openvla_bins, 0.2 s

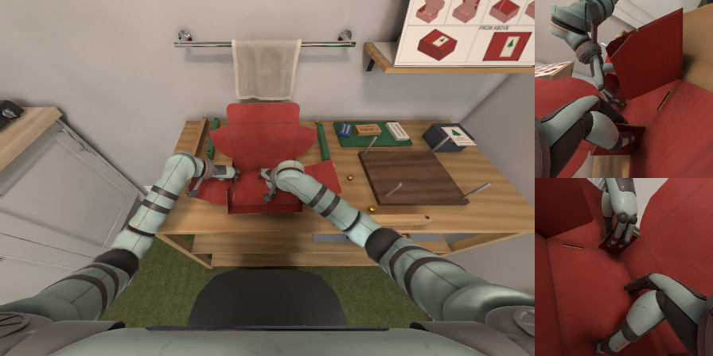R -1 30 679, -1 56 83, -53 -71 47, 81, tips 14 -9 102, 18 89 104, 3 91 105. L -130 0 675, 10 21 97, -99 15 7, 0, tips 10 -32 103, 16 -41 104, 2 -43 106. Base. Head 0 50. Camera 584, 0 -58 -82

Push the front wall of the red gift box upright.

128 128 128 128 128 128 225 128 128 128 128 128 128 128 127 127 128 128 128 128 128 128 0 128 128 128 128 128 128 128 129 127 128 128 128 128 128
